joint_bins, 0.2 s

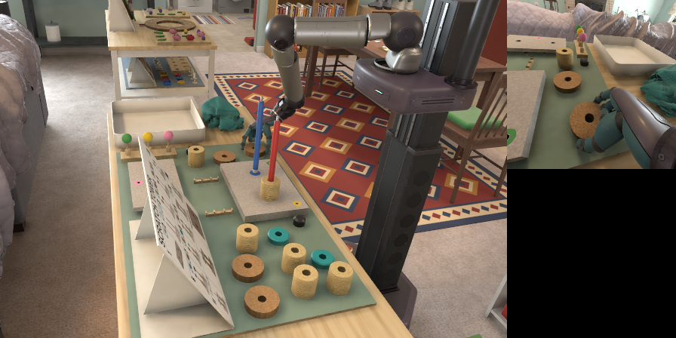R joints 23 95 -35 97 -39 -75 67, 391 -254 25, 24 40 -89, 86 -51 0, 50, tips 15 3 124, 15 93 125, 6 44 64, -10 41 57, -21 40 52. Torso joints 860. Base. Camera 881 1063 773, -30 -81 -51, -95 31 8

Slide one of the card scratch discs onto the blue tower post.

126 113 123 142 119 124 132 93 128 128 128 128 128 128 128 129 127 128 128 128 128 129 127 128 128 128 128
